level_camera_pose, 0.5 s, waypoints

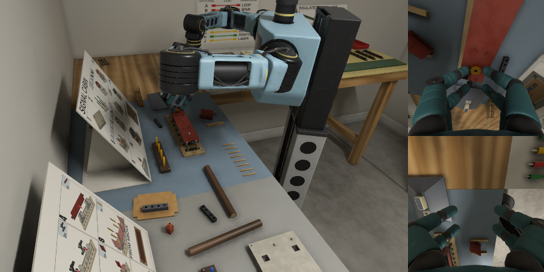R -27 488 1138, 0 100 0, 94 0 34, 57, tips 19 -37 119, 19 36 119, -19 36 119, -19 -36 119. L -86 517 926, -13 97 19, -82 0 -57, 22, tips 18 19 131, 19 -19 131, -19 -19 131, -19 19 131. Base. Camera 588, 3 58 82, 100 -4 0
R493622534500600500594500534057t500500500i500500500m500500500r500500500 L479629482487597519418500443022t500500500i500500500m500500500r500500500 B500500500

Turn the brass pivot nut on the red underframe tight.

R493622535500600500594500534057i500501500 L477630480478597508464500407022
